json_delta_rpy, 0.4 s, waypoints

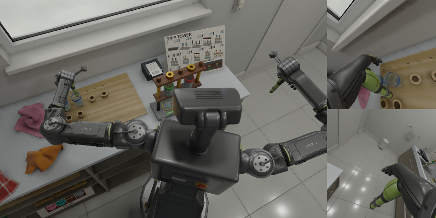R 489 -371 1135, -1 0 -100, 58 -82 -1, 96, tips 15 -12 123, 21 106 124, 4 106 125, -13 107 122, -28 104 102. L 325 721 966, -1 -1 -100, -51 -86 1, 94, tips 15 8 124, 24 -102 125, 6 -101 125, -10 -40 66, -21 -40 59. Base. Camera -262 68 1941, 51 10 -85, 23 -97 3

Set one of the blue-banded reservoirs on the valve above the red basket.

{"right": {"position": {"x": 0.1, "y": 0.4, "z": 0.2}}, "left": {"position": {"x": 0.0, "y": -2.3, "z": -30.7}, "rotation": {"roll": 0.4, "pitch": -0.5, "yaw": 0.0}, "grip": 0.86, "thumb": {"thumb_x": 0.2, "thumb_y": -7.0, "thumb_z": 0.2}, "index": {"index_x": -0.1, "index_y": 6.7, "index_z": 0.1}, "middle": {"middle_x": 0.0, "middle_y": 7.2, "middle_z": 0.0}, "ring": {"ring_x": -0.1, "ring_y": 0.1, "ring_z": -0.2}, "little": {"little_x": 0.3, "little_y": 0.0, "little_z": 0.1}}, "base": {"forward": 0.0, "left": -0.2, "turn_left": 0.0}}
